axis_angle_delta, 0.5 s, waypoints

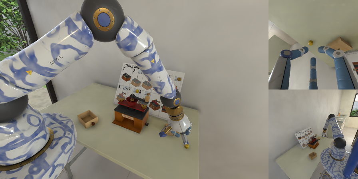R 480 -437 73, 30 -31 -90, 85 51 11, 33, tips 0 -24 146, 21 12 146, -21 12 147. Base. Camera 7 -428 530, 77 43 -47, 50 -86 3

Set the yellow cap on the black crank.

position: 0.0 -1.2 -0.8; rotation: 0.11 -0.21 -0.97 1.3; gripper: 3.3; index: 0.0 0.1 0.0; middle: 0.0 0.0 0.0
base: 0.0 0.0 0.0
